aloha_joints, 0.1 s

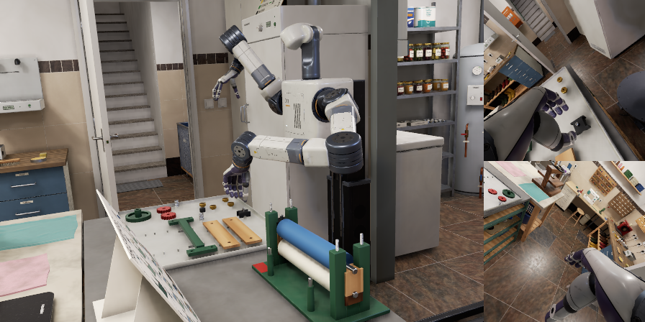R joints 147 16 73 104 68 95 57, 193 -595 380, 0 0 -100, 100 0 0, 96, tips 15 -12 123, 21 106 124, 4 106 125, -13 107 122, -28 104 102. L joints 58 57 -68 118 95 -62 -39, 418 140 80, 0 0 -100, 2 100 0, 42, tips 15 -19 125, 21 -75 126, 4 -76 126, -12 -75 121, -27 -78 110. Torso joints 746. Base. Camera 914 1488 501, -34 -92 -20, -93 36 -6
[1.013, 1.000, -1.195, 2.054, 1.655, -1.087, -0.686, 0.44, 0.015, -0.019, 0.125, 0.021, -0.075, 0.126, 0.004, -0.076, 0.126, -0.012, -0.075, 0.121, -0.027, -0.078, 0.110, 2.574, 0.272, 1.281, 1.813, 1.190, 1.662, 0.987, 1.00, 0.015, -0.012, 0.123, 0.021, 0.106, 0.124, 0.004, 0.106, 0.125, -0.013, 0.107, 0.122, -0.028, 0.104, 0.102, 0.746, 0.000, 0.000, 0.000]

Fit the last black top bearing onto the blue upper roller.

[0.990, 1.008, -1.203, 2.064, 1.635, -1.066, -0.688, 0.43, 0.015, -0.018, 0.125, 0.021, -0.075, 0.126, 0.004, -0.075, 0.125, -0.012, -0.075, 0.121, -0.027, -0.077, 0.110, 2.575, 0.271, 1.280, 1.814, 1.190, 1.662, 0.987, 1.00, 0.015, -0.012, 0.123, 0.021, 0.106, 0.124, 0.004, 0.106, 0.125, -0.013, 0.107, 0.122, -0.028, 0.104, 0.102, 0.746, 0.000, 0.000, 0.000]
